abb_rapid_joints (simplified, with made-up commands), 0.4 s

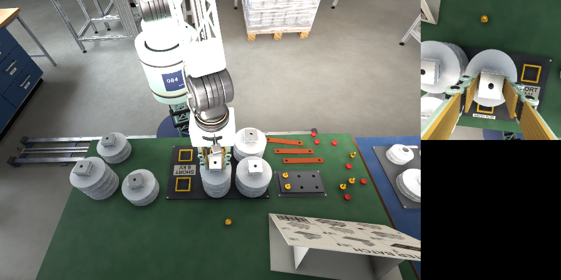R joints -2 40 114 0 26 21, 731 20 195, 0 0 -100, -34 -94 0, 49. Torso joints 202. Base. Camera 1078 -78 852, -56 14 -82, 32 94 -6
MoveAbsJ [-1.7,39.7,113.7,-0.2,26.5,21.5], v10, fine, tool0;
g_MoveTo 49.4;
Set_torso [202.5];
Set_base [0.0,0.0,0.0];

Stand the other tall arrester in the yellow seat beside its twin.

MoveAbsJ [-1.6,39.7,113.7,-0.1,26.4,21.3], v10, fine, tool0;
g_MoveTo 73.4;
Set_base [0.0,0.1,0.0];
